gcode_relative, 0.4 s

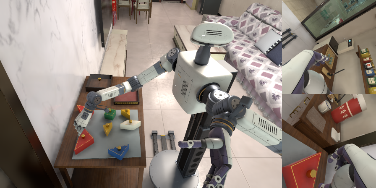R 710 -94 136, 32 -12 -94, 49 87 6, 36, tips 15 11 124, 16 80 125, 6 44 75, -10 40 66, -21 39 59. L 400 528 636, 99 11 -7, 13 -92 36, 96, tips 15 12 123, 21 -106 124, 4 -106 125, -13 -107 122, -28 -104 102. Base. Camera 611 708 1048, -25 -73 -63, -96 29 5

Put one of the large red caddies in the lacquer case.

T1 G91 G1 X0.4 Y-0.1 Z-21.5 A0.0 B0.0 C0.0 S32.1
T1 M100 (thumb) 0.0 3.0 0.1
T1 M100 (index) 0.0 -4.2 0.1
